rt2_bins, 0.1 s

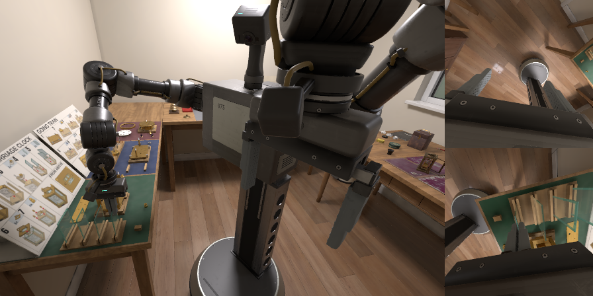R 516 -180 106, 0 0 -100, 86 -50 0, 2. L 425 376 478, 0 0 -100, 0 -100 0, 110. Base. Camera 618 461 647, -61 -64 -46, -74 67 5

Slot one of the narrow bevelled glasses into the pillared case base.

0 128 128 137 128 128 128 248 128 128 128 128 128 128 0 128 128 128
